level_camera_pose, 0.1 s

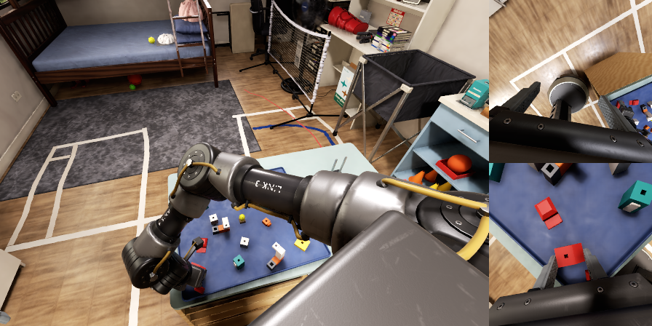R -158 756 254, 11 94 31, 94 0 -34, 48. L -460 479 30, 1 100 0, 46 -1 89, 110. Base. Camera 778, 0 72 70, 100 0 0
R461689313511594531594500466048 L385620258501600500546499589110 B500500500

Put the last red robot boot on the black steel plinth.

R461683314512594531594500466038
